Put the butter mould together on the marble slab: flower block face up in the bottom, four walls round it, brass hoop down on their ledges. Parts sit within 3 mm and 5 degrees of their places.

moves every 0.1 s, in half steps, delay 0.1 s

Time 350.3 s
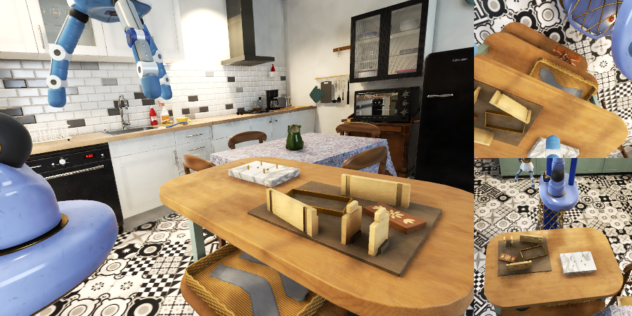C513 R466493335501600500436501576142t500418647i571541647m429541647e385426343

hold
B503498500
B510493502
B520486503
B530480505
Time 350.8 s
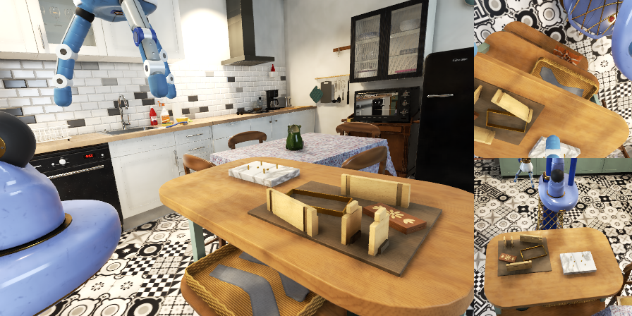C513 R470493336501600500435501576142t500418647i571541647m429541647e387426343

B537476506
B541472506
B544470507
B544471507
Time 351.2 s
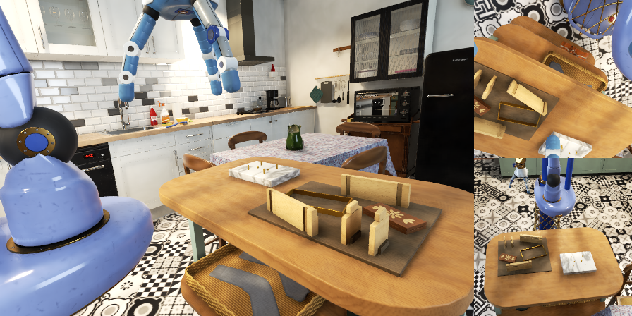C513 R489493339501600500434501575142t500418647i571541647m429541647e405426345

B541473506
B534477505
B526482505
B517488503
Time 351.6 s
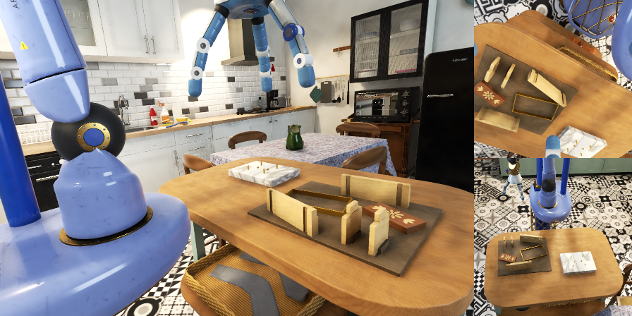C513 R509493343501600500433500574142t500418647i571541647m429541647e426426348

hold
hold
hold
hold
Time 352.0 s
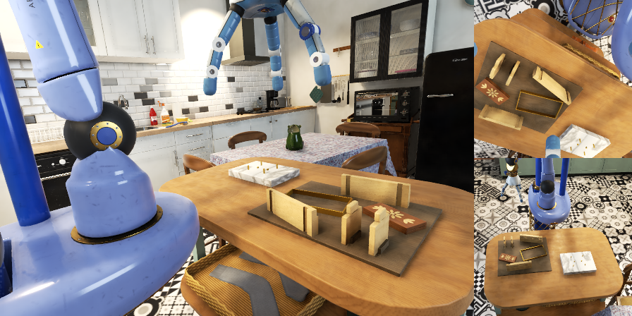C513 R512493344501600500432501574142t500418647i571541647m429541647e431426349

hold
hold
hold
hold
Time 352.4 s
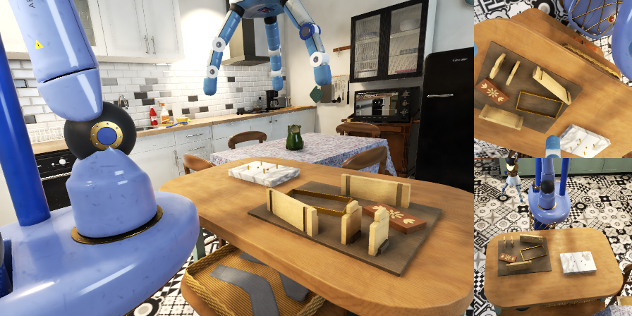C513 R513493344501600500432501574142t500418647i571541647m429541647e431426349

Rt500502499i498499499m502499499
Rt500501499i488493504m512493504
Rt500502500i479488506m521488506
Rt500504501i479488505m521488505
Rt500505501i479488503m521488503
Ri479488500m521488500
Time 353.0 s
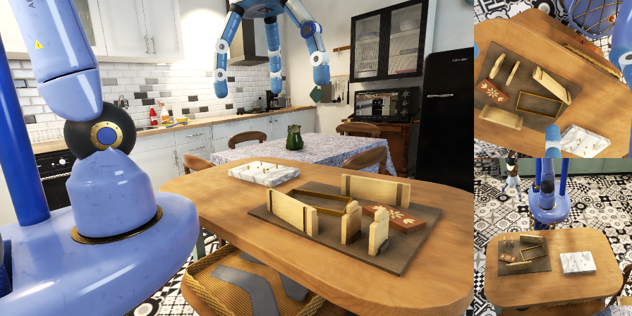C513 R512493344501600500432501574119t500421646i553531652m447531652e431426349

Rt500505500i479488499m521488499
Rt500508500i480489497m520489497
Rt500509499i485491496m515491496
Ri489494496m511494496
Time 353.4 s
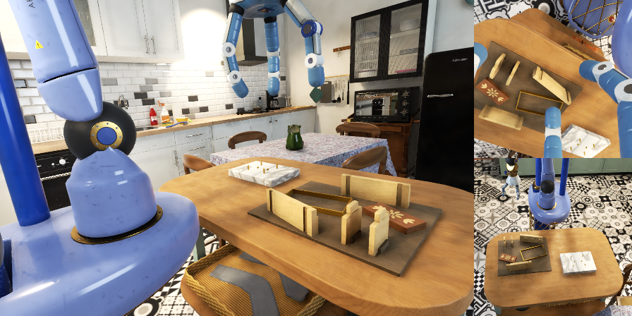C513 R512493344501600500432501574077t500428647i529517651m471517651e431426349

Rt500503500i494496497m506496497
hold
R504502502t500498500
R520514510500502500500t500498500
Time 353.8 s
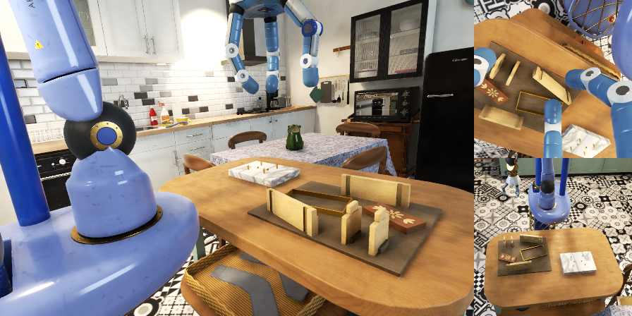C513 R512493344501600500432501574057t500435647i519511647m481511647e431426349

R538528519500506500500
R550538525500518500500
R554540527500532500500
R550536527500538498500
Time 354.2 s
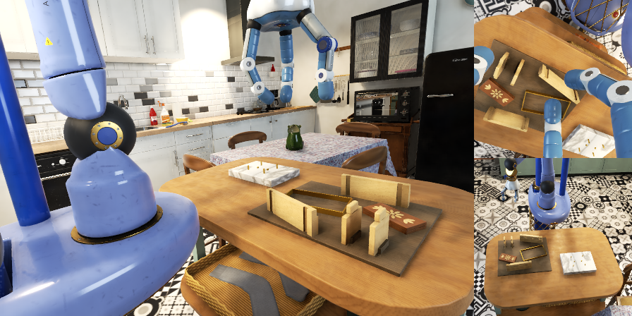C513 R519499348500600500437500578057t500433647i519510647m481510647e439425354

R546534525500538498500
R544534523500538498500
R546534521500538498500
R546532521500538498500
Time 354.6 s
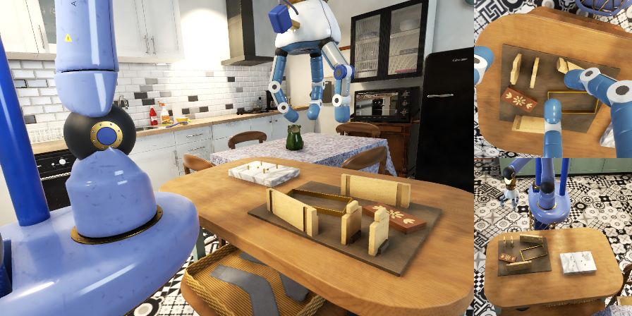C513 R529506353500600500461500592057t500433647i519510647m481510647e451425363

R544532523500538500500
R544532523500536500500
R544534523500536498500
R544532523500538498500
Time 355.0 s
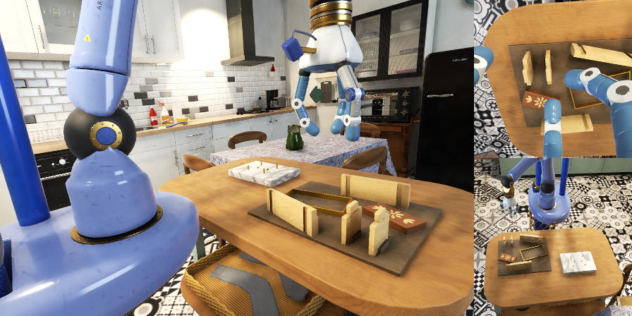C513 R539514358499600499488501599057t500433647i519510647m481510647e463428371

R544532523500538498500
R544534523500536498500
R544532521500536498500
R544532521500538500500
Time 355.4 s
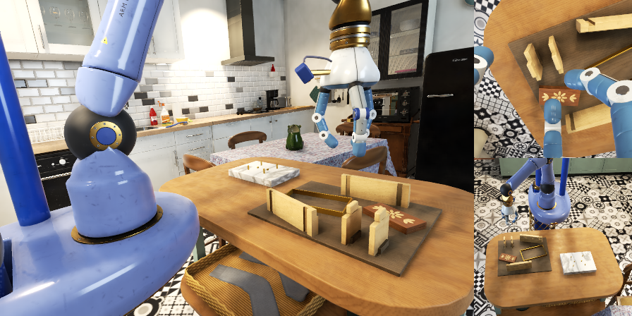C513 R549521363500600499516501599057t500433647i519510647m481510647e473433378

R544532523500538500500
R544534523500536498500
R544534521500536498500
R544532521500538498500
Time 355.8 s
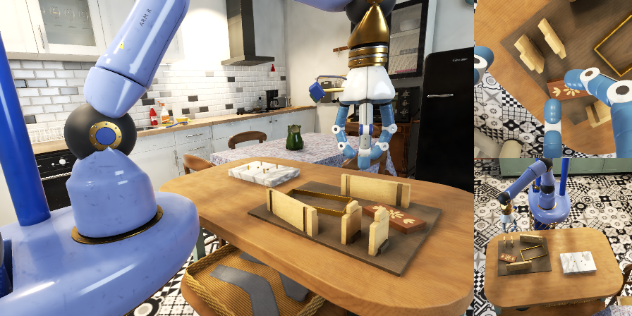C513 R558528368499600499542501591057t500433647i519510647m481510647e483440384

R544532523502538498500e540540527
R544532523502536498500
R544534523500536498500
R544534521500536498500
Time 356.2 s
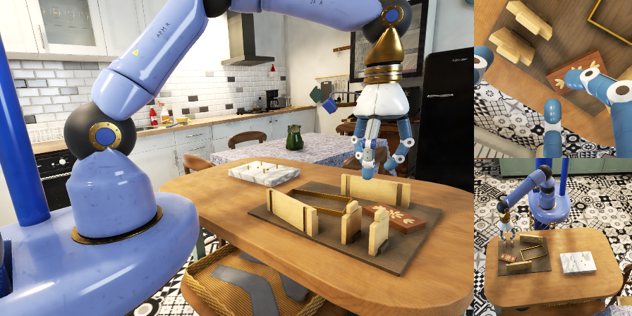C513 R568535373499600500566501576057t500433647i519510647m481510647e492448389

R544532521500538498500
R544532521500538498500
R546534523500536498500
R546536523500534500500
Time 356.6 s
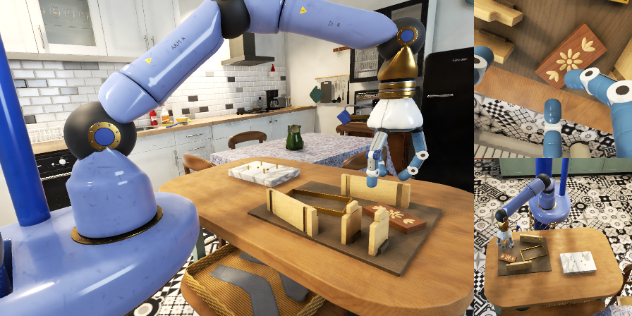C513 R577542377500600499584501554057t500433647i519510647m481510647e500458392

R546540523502530500500
R538542519502520498500
R526538512500510498500
R514522506
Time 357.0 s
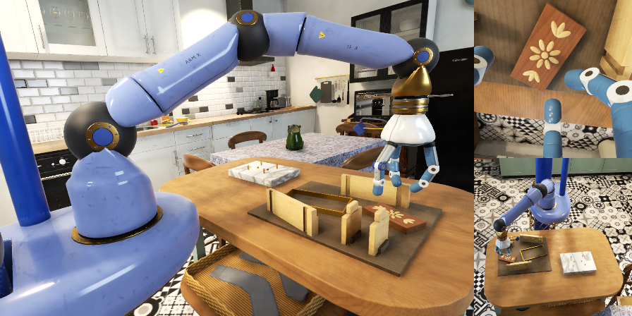C513 R586551382499600500594501535057t500433647i519510647m481510647e508470393

hold
hold
hold
hold
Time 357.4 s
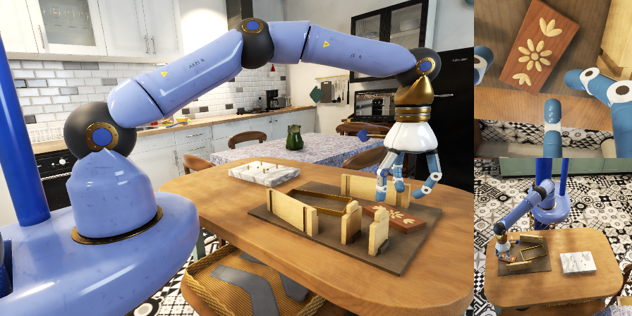C513 R588554383499600500594501534057t500433647i519510647m481510647e510473393

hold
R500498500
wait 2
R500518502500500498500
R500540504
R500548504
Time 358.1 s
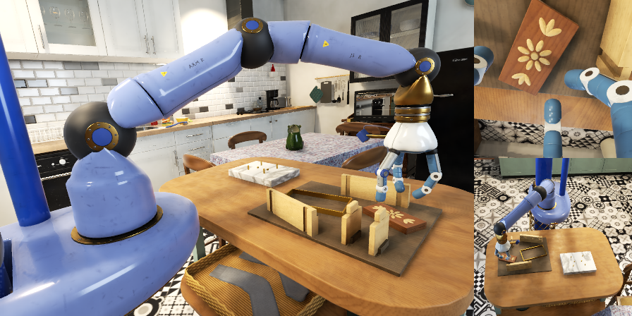C513 R588555383500600500594500534057t500433647i519510647m481510647e510473393

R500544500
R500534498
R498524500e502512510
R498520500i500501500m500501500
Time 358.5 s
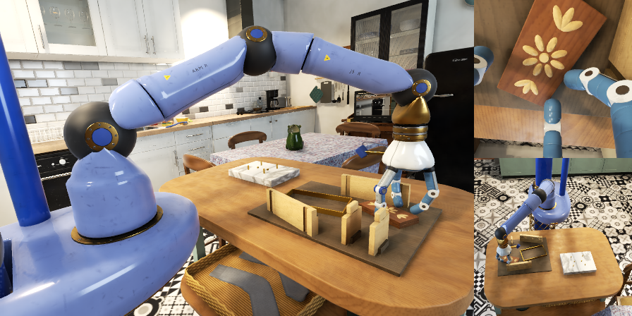C513 R589563383501600500594500534057t500433647i519510647m482510647e511476394

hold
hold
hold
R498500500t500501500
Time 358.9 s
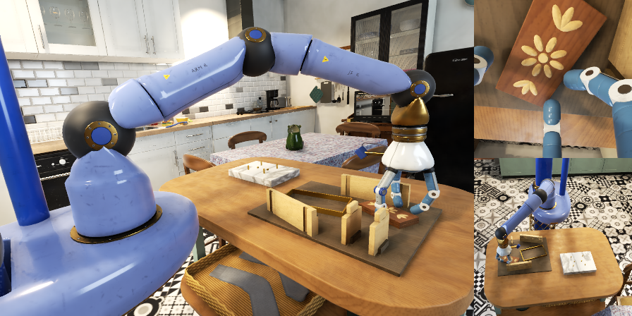C513 R589564384501600500594499534057t500433647i519509645m481509645e511477395

R496482500
R488464500m501500500
R474452500t500501500
R456456501
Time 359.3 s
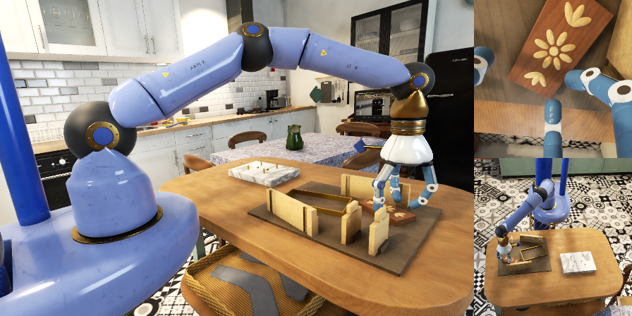C513 R587559383501600500594499534057t500433647i519511646m482511646e510474395

R464474501
R484490500
hold
R500500500500500500500t500505500i504503500m496503500
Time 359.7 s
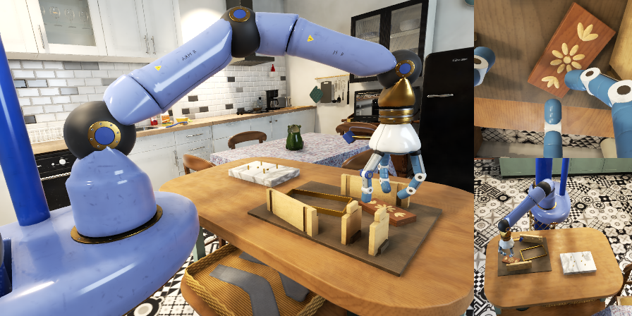C513 R581554383501600500594499534056t500434647i519511646m482510646e504466397

Rt500523501i508505501m491505501
Rt500516503i513508504m487507504
Rt500519501i513507503m487507503
Rt500525495i514508502m487508502
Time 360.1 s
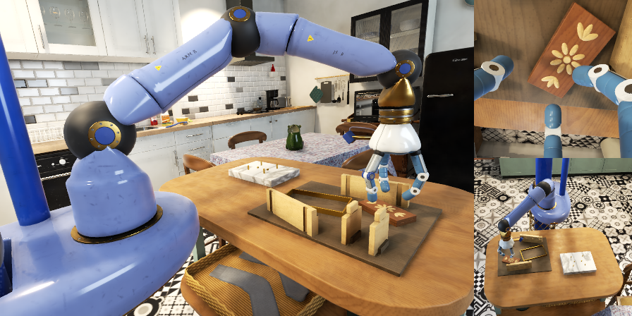C513 R581554384501600500594499534059t500451649i528516649m473516648e504466397

Rt500525494i514508501m486508501
Rt500523493i514508501m486508501
Rt500518494i514508500m486508500
Rt500516494i514508499m486508499
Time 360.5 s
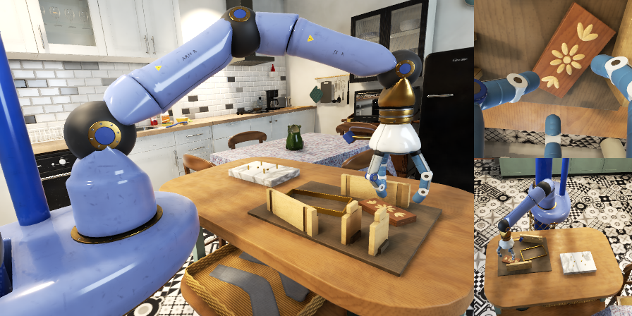C513 R581554384501600500594499534065t500480642i544526651m457525650e504466397

Rt500515494i514508498m486508498
Rt500514494i514508497m486508497
Rt500513494i512507497m488507497
Rt500512493m491505498
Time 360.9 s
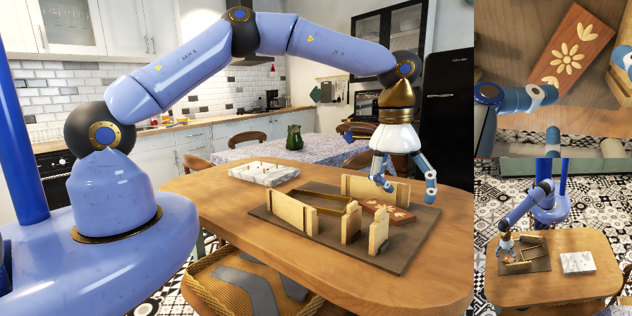C513 R581554384501600500594499534077t500499635i561535649m440534648e504466397

Rt500512493m495503499
Rt500512492
Rt500511493
Rt500511492
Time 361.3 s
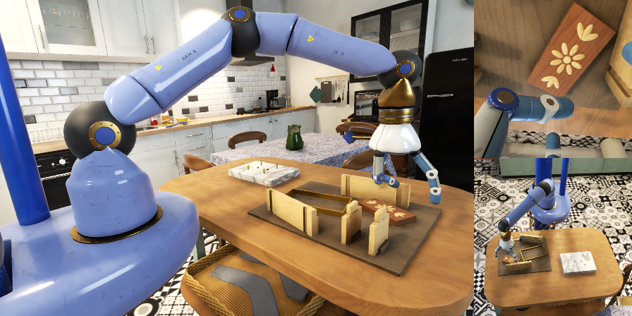C513 R581554384501600500594499534095t500514626i566538647m434538647e504466397

Rt500507494
Rt500504496
hold
Rt500501495
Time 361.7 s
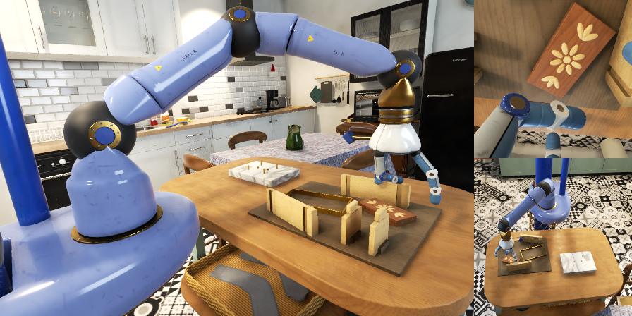C513 R581554384501600500594499534101t500523619i566538647m434538647e504466397

R492504502t500500498
R472514508500502500500t500499499
R458526513t500499499
R464540511500504500500
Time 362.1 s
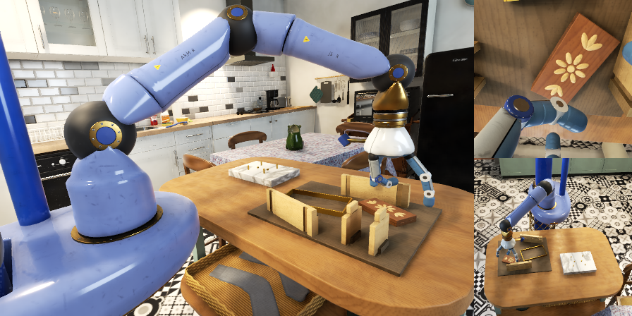C513 R577556385501600500594499533101t500523617i566538647m434538647e503465398

R480548506t500500498
R494542502t500500497
R498528500
Rt500501497
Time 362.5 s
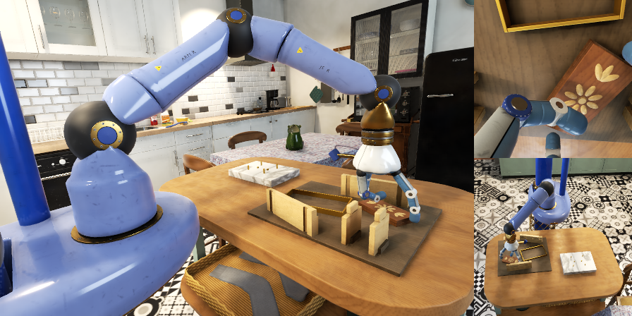C513 R574565386501600500595499532101t500523613i566538647m434538647e502465400

Rt500501496
R500500500t500501497
hold
Ri496497500m505497500
Rt500500502i493496502m508495502
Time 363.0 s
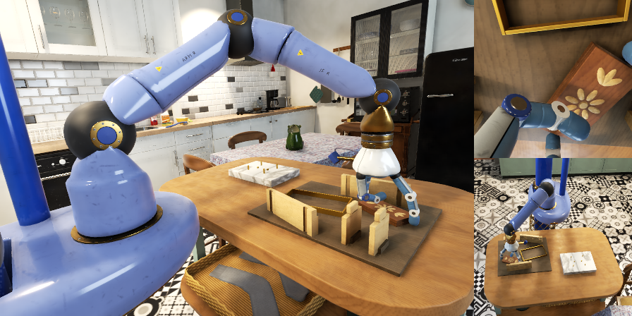C513 R573566386501600500595499532102t500524609i566538647m434538647e502466400

Rt500500501i492496502m508495502
Rt500499498i493496501m508495501
Rt500499498i492496501m509495501
Rt500499498m509497501
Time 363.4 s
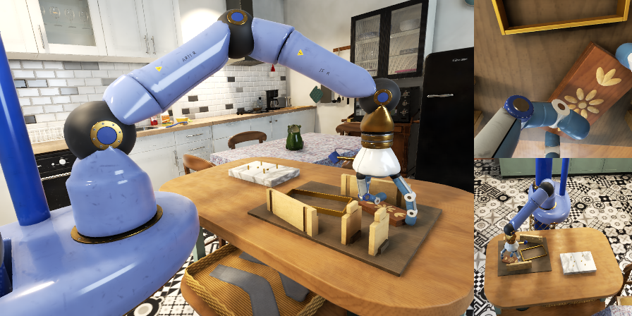C513 R574566386501600500595499532093t500524610i562535648m439534648e502466400

Rt500500498m508499501
Ri492499501m508500501
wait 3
R500498500
hold
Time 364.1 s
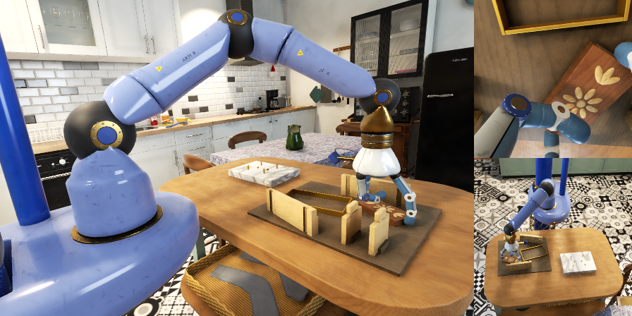C513 R573566386501600500595499532092t500523606i562533648m440532648e502466400

R500492500
R500470500
R498446502500498500500
R492422512500496500500
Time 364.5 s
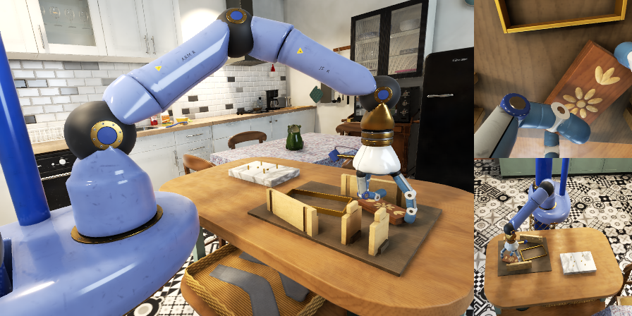C513 R574564386501600500595499532092t500523607i562533648m440532648e502465400

R484414526500492500500e462462507
R467436549500490500500e454464521
R451468573500488502500
R442490585500488502500
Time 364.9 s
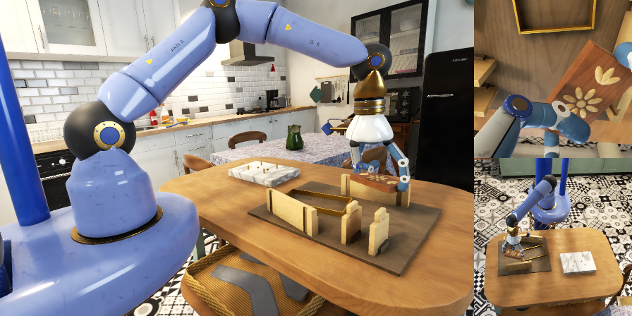C513 R570548392502600500593498537092t500523607i562533648m440533648e493456402

R440502589500488502500
R440506589500488500500
R438506589500488500500e449490533
R440506587500490500500
